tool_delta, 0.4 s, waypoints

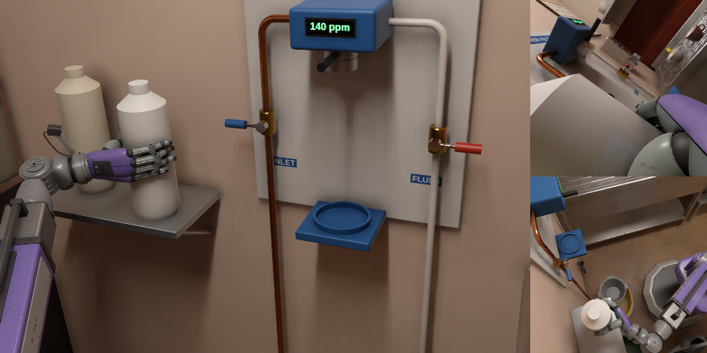R -270 474 1185, 62 -10 78, 78 0 -62, 93, tips 15 -15 119, 21 107 117, 4 101 123, -13 111 116, -29 110 93. Camera 644, -3 44 90, 100 6 0

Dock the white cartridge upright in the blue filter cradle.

R500499500500500500486t502555499i499472505m500483500r500495502l500499501
